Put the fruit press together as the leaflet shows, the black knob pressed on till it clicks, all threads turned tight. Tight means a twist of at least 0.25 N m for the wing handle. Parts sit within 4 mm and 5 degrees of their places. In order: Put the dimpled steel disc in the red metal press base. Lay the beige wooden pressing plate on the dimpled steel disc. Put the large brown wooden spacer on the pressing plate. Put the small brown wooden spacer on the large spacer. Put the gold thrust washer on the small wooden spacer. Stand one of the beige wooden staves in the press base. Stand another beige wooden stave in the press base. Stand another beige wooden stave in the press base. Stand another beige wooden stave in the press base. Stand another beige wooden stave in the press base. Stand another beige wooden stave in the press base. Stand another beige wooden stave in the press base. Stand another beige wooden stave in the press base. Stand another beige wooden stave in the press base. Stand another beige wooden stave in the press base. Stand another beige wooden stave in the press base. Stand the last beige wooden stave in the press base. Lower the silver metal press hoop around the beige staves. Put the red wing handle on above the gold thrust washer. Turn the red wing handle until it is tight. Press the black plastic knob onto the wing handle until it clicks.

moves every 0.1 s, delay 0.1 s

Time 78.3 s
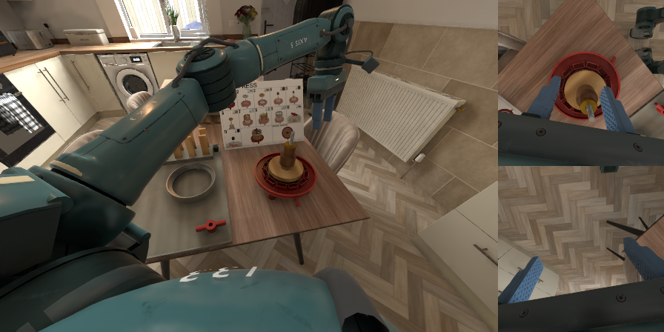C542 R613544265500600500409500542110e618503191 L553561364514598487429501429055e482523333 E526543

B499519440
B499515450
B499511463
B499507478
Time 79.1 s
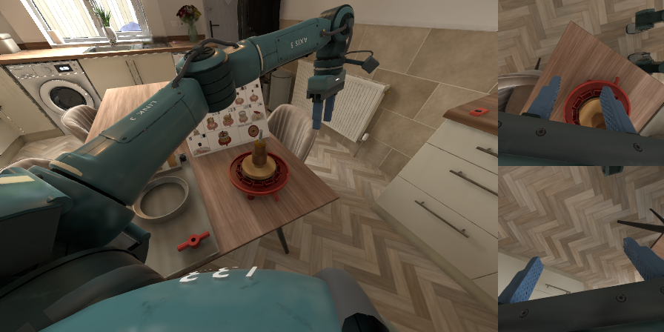C542 R612544265500600500409500542110e618503191 L553561364514598487429501429055e482523333 E526543

hold
hold
L489501502500497500478
L476502504501494501500
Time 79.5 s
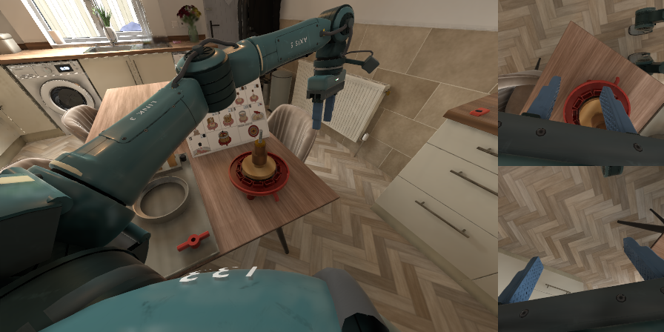C542 R612544265500600500409500542110e618503191 L553561364514598487429501429053e482523333 E526543

L461502507501491501500
L452503508501488501500
L447504509501486502500
L446505509501486502500
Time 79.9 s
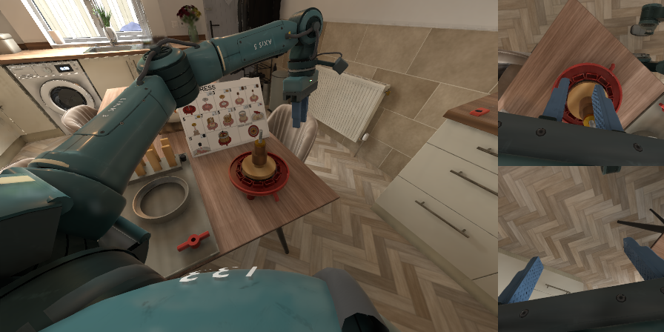C542 R613544265500600500409500542110e618503191 L535562367515598491441501419033e464524339 E526543

L446506509501486502500
L445507509500485503500
L445507509500485503500
L446508510501485502500
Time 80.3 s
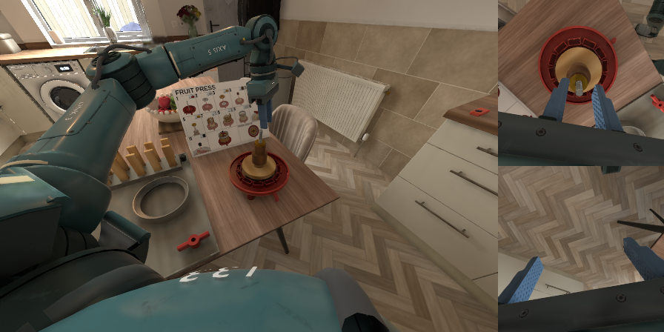C542 R613544265500600500409500542110e618503191 L511565371513599495461501408033e441526340 E526543

L446509509501485502500
L446510509500486503500e461503487
L446510509500487503500
L446510509500487502500
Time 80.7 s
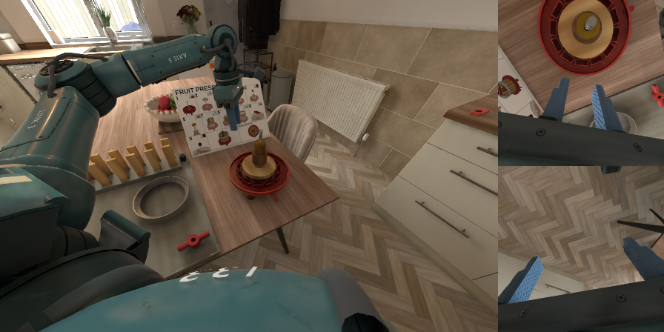C542 R612544265500600500409500542110e618503191 L487569375511599499482501402033e422528335 E526543

L447512508500488502500
L447513508500488503500
L447514509499487503500
L447515509499487502500
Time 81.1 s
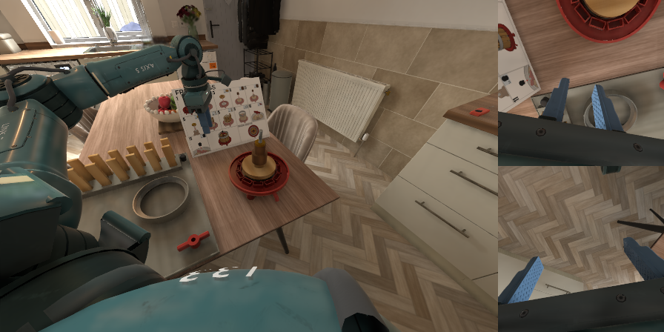C542 R612544265500600500409500542110e618503191 L464574379508600501501501400033e407532328 E526543

L447516508500487502500
L448516508500487503500
L448518508500486503500
L450519508500486502500
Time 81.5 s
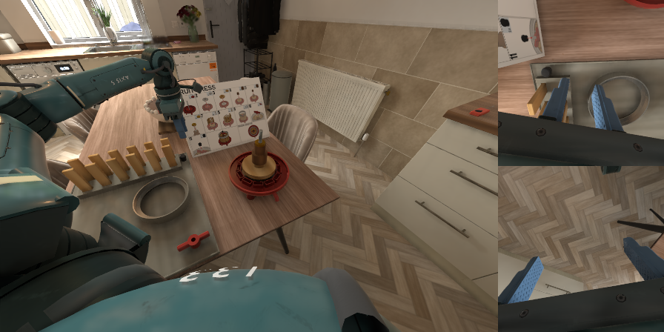C542 R612544265500600500409500542110e618503191 L441581383504600502521501402033e397536320 E526543

L454521507499486502500
L461523507499487502500
L475522504500491502500
L489518502500494501500
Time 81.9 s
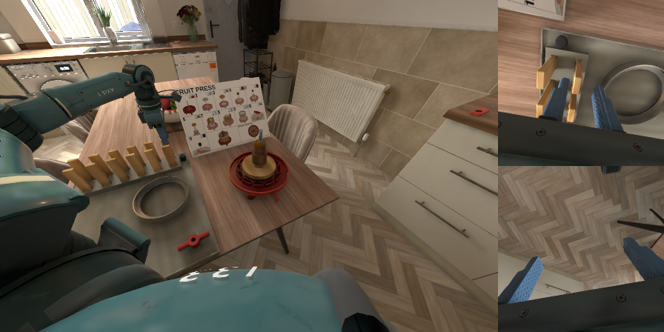C542 R612544265500600500409500542110e618503191 L422591386501600501540500409033e393538315 E526543

L496510500500497501500
hold
L500500500
hold
L501502500
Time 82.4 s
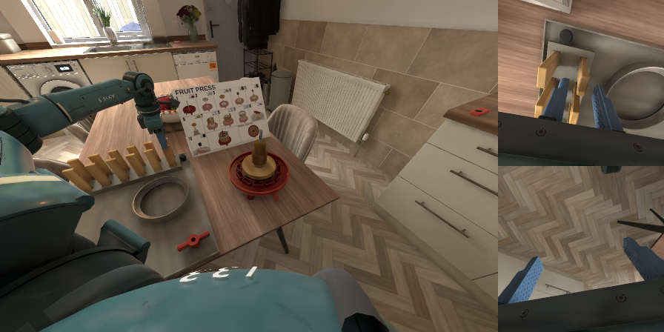C542 R612544265500600500409500542110e618503191 L420594386500600501544501410033e392539315 E526543

L501511499
L500520498500501499500
L500522498e499501500
L500519499e500500501
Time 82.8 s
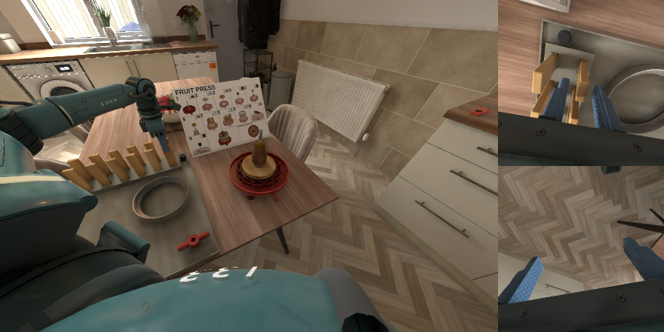C542 R612544265500600500409500542110e618503191 L420599385501600501543500410033e392540315 E526543

L500512500
hold
hold
L501499500500500500468
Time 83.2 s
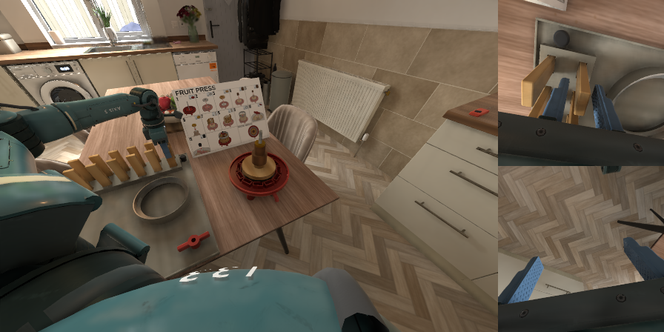C542 R613545265500600500409500542110e618503191 L420605385501600501543500410033e392541315 E526543

hold
L500500500
hold
hold
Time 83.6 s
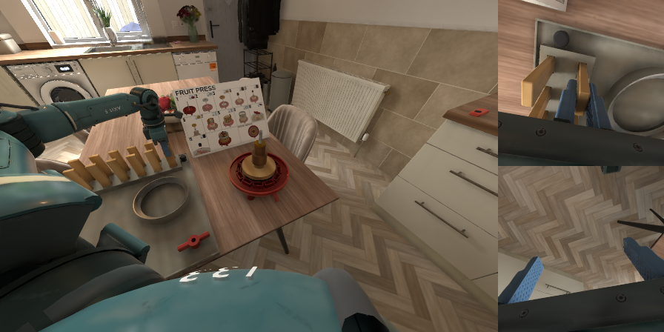C542 R612544265500600500409500542110e618503191 L421605385501600501543500410012e392541315 E526543

hold
L500498500
L500489500
L501478499
L504473494500497500500
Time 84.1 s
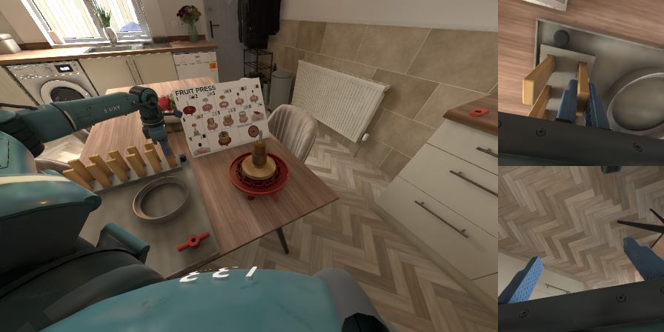C542 R613544265500600500409500542110e618503191 L421603385501600501543500410011e392541315 E526543

L508472489500493501500
L511478486500488501500
L513486484500484500500
L516490482499482499500
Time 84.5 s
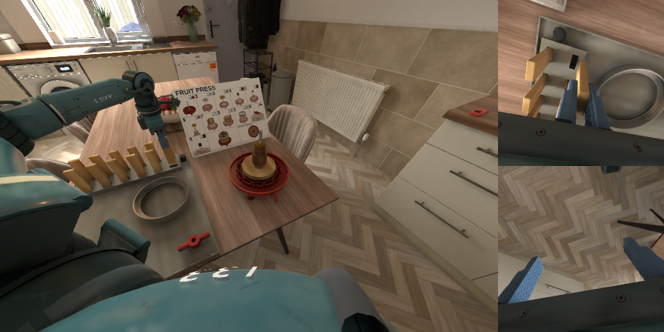C542 R612544265500600500409500542110e618503191 L424592381500600501552501415011e390539312 E526543

L521490480499481500500
L526491480500481500500
L529492482500481500500
L526494487500482500500
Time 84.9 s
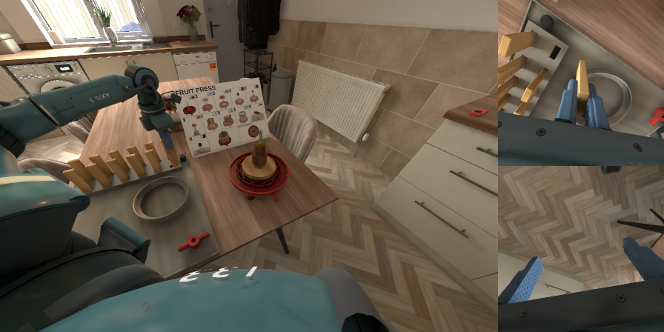C542 R612544265500600500409500542110e618503191 L433588372500600501574501432011e388539310 E526543

L522496491500482500500
L521497492499481499500
L522497492499481499500
Re499500500 L522498492500482500500e507495508
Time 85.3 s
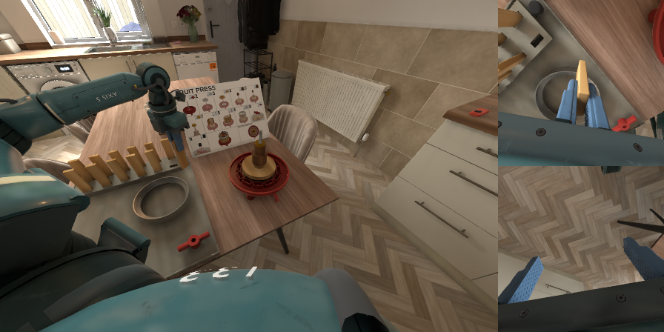C542 R613544265500600500409500542110e618503191 L443586368501600501590500456011e390539313 E526543

L524498492500482500500
L525497493500481500500
L526497493500482500500
L526498493500482500500
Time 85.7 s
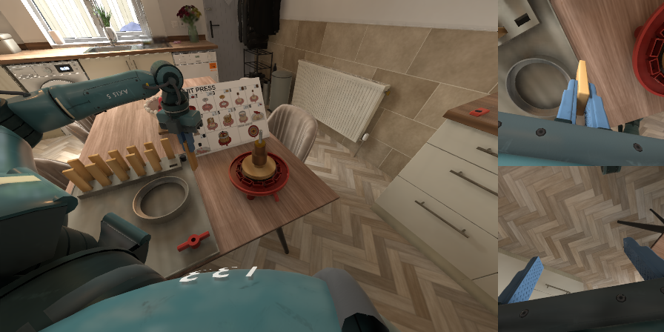C542 R612544265500600500409500542110e618503191 L453584364501600501598500482011e394536317 E526543

L526498493500481500500
L525499494500481500500
L524499495500482500500
L523500496500482499500
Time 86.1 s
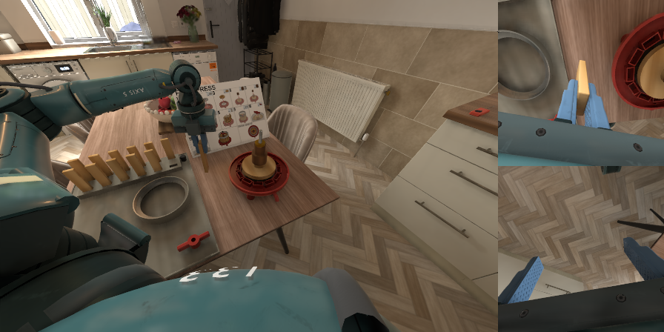C542 R612544265500600500409500542110e618503191 L465583361500600501599500511011e400535322 E526543

L523501497500482499500e515495511
L525502498500483500500e517494512
L528503499500486500500
L535507502500492500500
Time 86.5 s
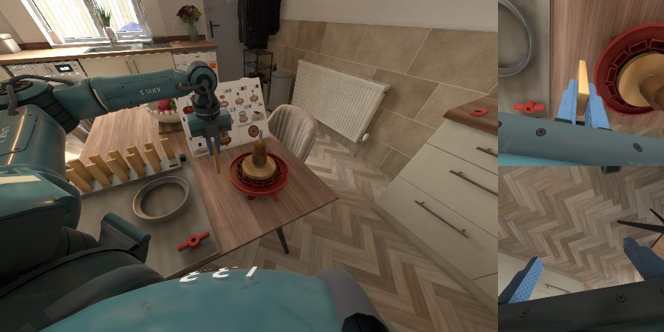C542 R613544265500600500409500542110e618503191 L475584360501600501593499537011e406533327 E526543

L539511506
L531512508
L519510507
L509505504500500499500
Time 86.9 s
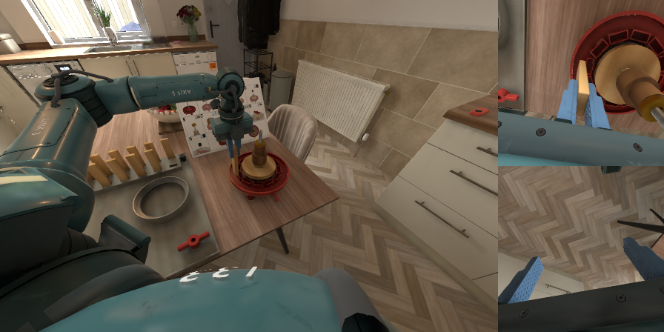C542 R612544265500600500409500542110e618503191 L490588362500600500590500543011e419534335 E526543

hold
hold
hold
L500504501
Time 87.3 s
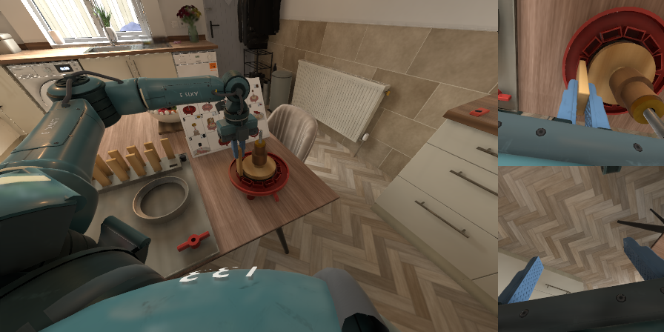C542 R612544265500600500409500542110e618503191 L493589363501600500590499543011e421534336 E526543

L501508502
L501510501
L500510500
L500510500
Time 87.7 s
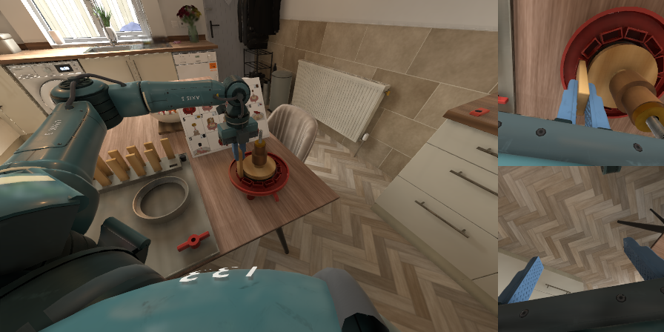C542 R612544265500600500409500542110e618503191 L493592363501600500590499543011e421535336 E526543

L500510500
L500506500
L500502500
hold
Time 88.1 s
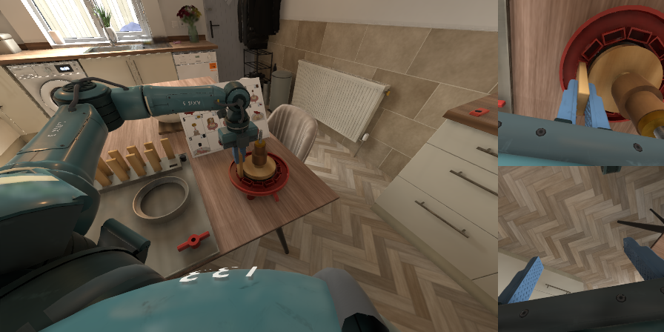C542 R612544265500600500409500542110e618503191 L493595363501600501590499543011e422537336 E526543

hold
L500502500500500500519
hold
hold
hold
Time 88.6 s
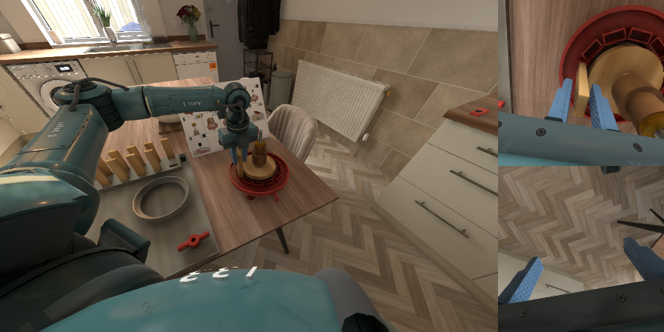C542 R612544265500600500409500542110e618503191 L493596363501600500590499543029e422537336 E526543

hold
hold
L500494500
L500484500
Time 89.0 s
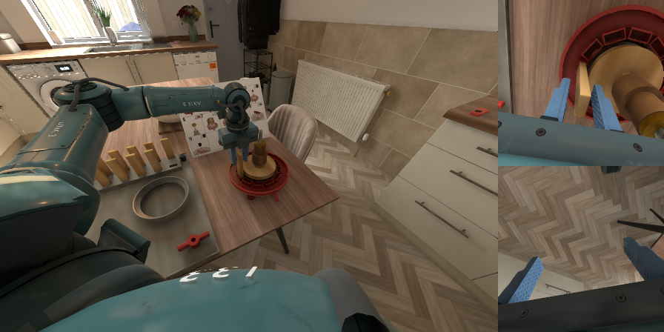C542 R612544265500600500409500542110e618503191 L493596363501600500590499543030e422537336 E526543

L499471501
L497460501e499483498
L490455502500503500503e494481495
L481457503500510500500
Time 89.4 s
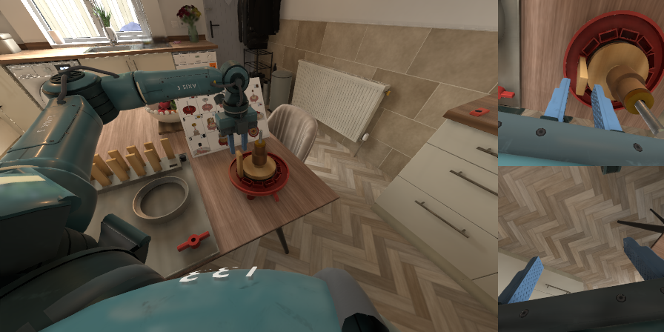C542 R612544265500600500409500542110e618503191 L492582363501600501590499543030e421532335 E526543

L472462504500515500500
L467468505500517501500
L465474506500518501500
L465478507500518500500
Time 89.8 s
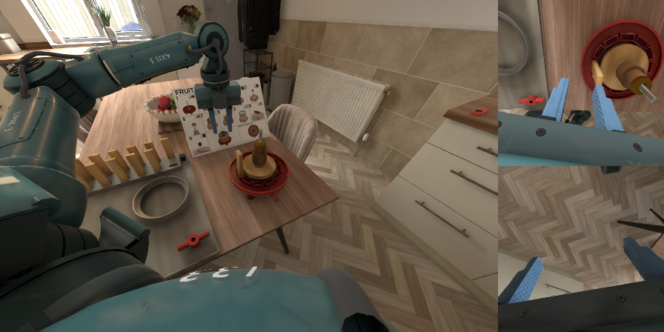C542 R612544265500600500409500542110e618502191 L479565365501600501598499521033e414527331 E526543

L465482507500518500500
L465486506500518501500
L465490506500518501500
L464492506500518500500
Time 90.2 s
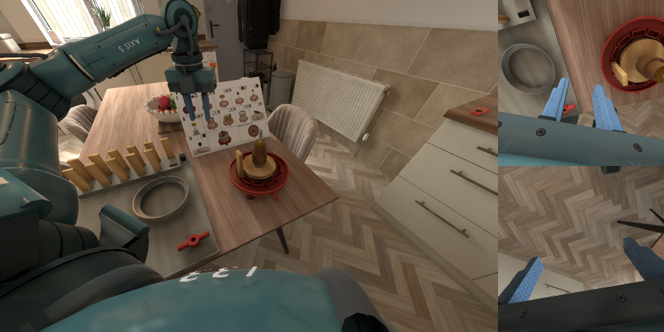C542 R612544265500600500409500542110e618502191 L464558368500600501600500494033e406527326 E526543

L464496506500518500500
L465500506500518500500
L466504507500518501500
L467507506500518501500
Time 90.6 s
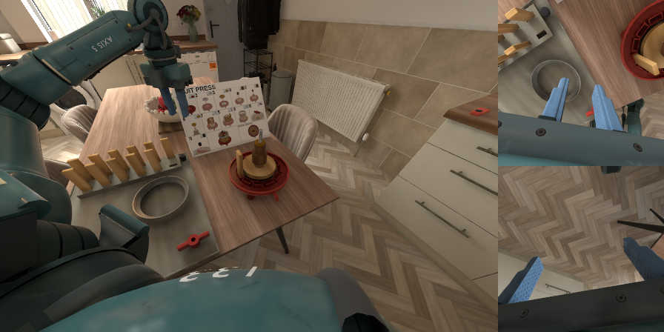C542 R612544265500600500409500542110e618502191 L448557371501600501594500467033e399530321 E526543

L468509506500518500500
L467512506500518500500
L468516506500518500500
L468519506500518500500
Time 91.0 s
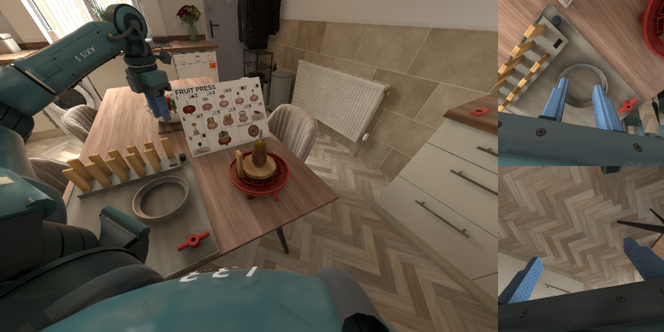C542 R612544265500600500409500542110e618502191 L433561374501600501582500443033e393533316 E526543

L468521505500518501500
L467525506500518501500
L467528506500518500500
L468531506500518500500
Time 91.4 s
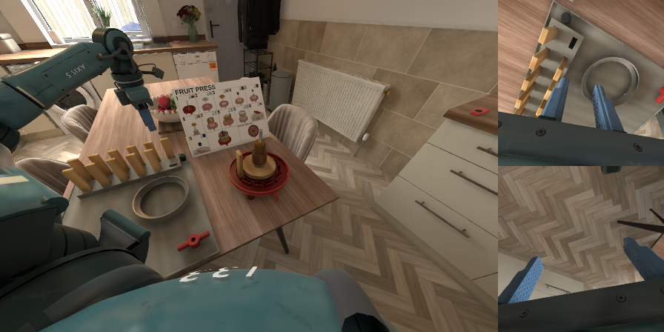C542 R612544265500600500409500542110e618502191 L419571376500600501563500423033e389536310 E526543

L472536505500516500500
L477542504501513500500
L485545503501509500500
L493545501
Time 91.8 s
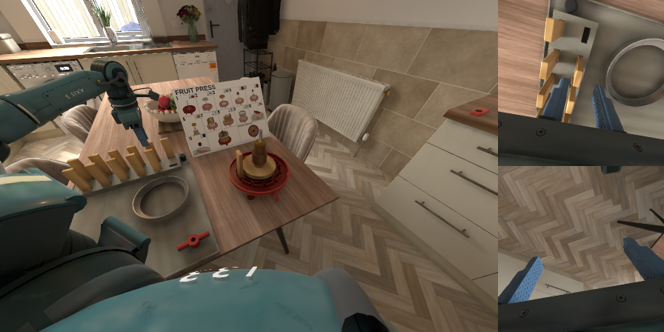C542 R612544265500600500409500542110e618502191 L408589378500600501545501411033e386539306 E526543

L498539500
L500528500
L500516500
hold
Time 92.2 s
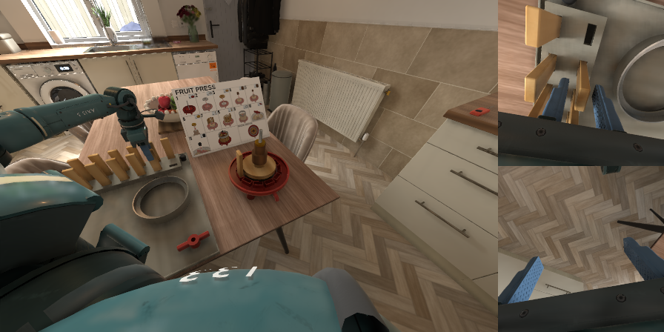C542 R612544265500600500409500542110e618502191 L407604379501600501543501410033e385541306 E526543

hold
hold
hold
L500500500500500500467
hold
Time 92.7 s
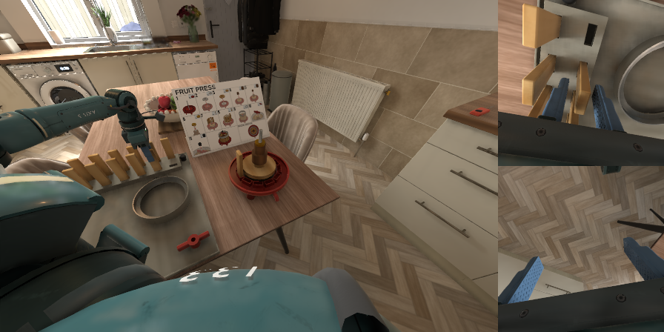C542 R612544265500600500409500542110e618502191 L407604379501600501543501410033e385541306 E526543

hold
hold
hold
hold
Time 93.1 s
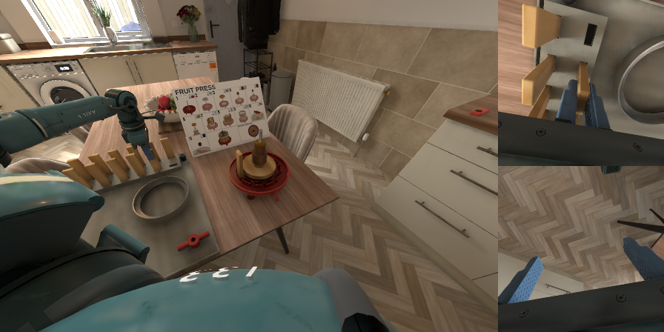C542 R612544265500600500409500542110e618502191 L407604379501600501543501410011e385541306 E526543

L500498500
L500490500
L501480499
L505472494500497500500
L511469487500494500500
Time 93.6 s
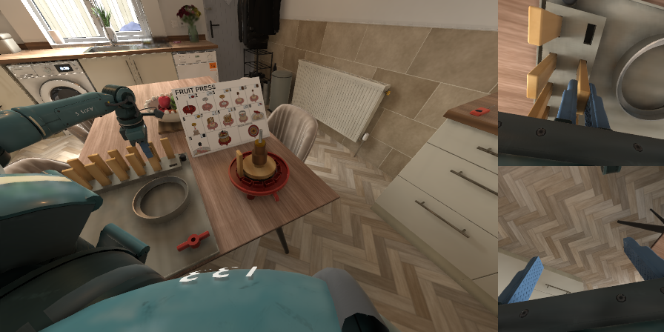C542 R612544265500600500409500542110e618502191 L407600378501600501543501410011e385541305 E526543

L519473480499489500500
L527480477499485500500
L535486481500484500500
L541490488500484500500
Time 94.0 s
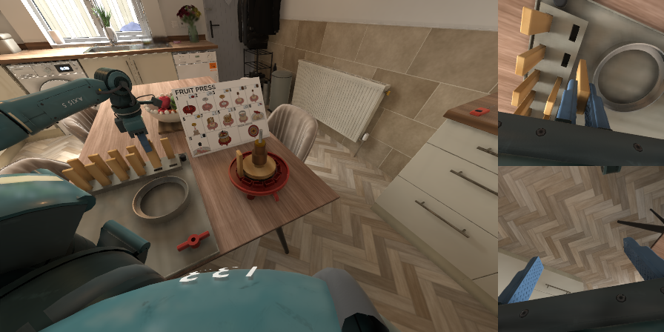C542 R612544265500600500409500542110e618502191 L415588371500600501557501418011e383540302 E526543

L540493495499484500500
L536495499499483499500
L536496502500482499500
L539496504500482500500
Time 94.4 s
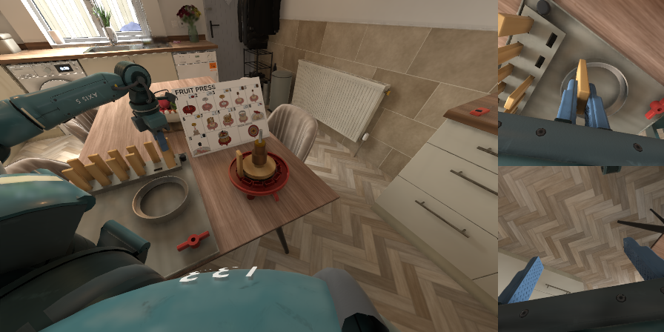C542 R612544265500600500409500542110e618502191 L432585367500600501575500434011e386539307 E526543

L542496505500482500500
L544497506500482500500e523494525
L544498506500483500500e525493525
L543497507500483499500
